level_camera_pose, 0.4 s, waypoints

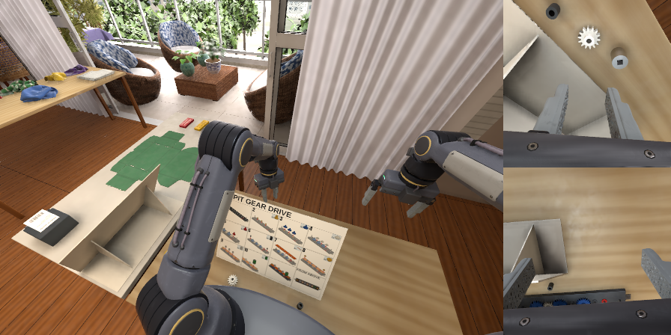R 400 476 312, 0 100 0, 94 0 -35, 110. L 78 653 475, 9 97 -23, 91 1 40, 38. Base. Camera 1598, 0 71 71, 100 0 0
R600619328500600500594500465110 L519663369509597477591501540038 B500500500

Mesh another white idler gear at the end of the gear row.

L519697369509591460597500523038
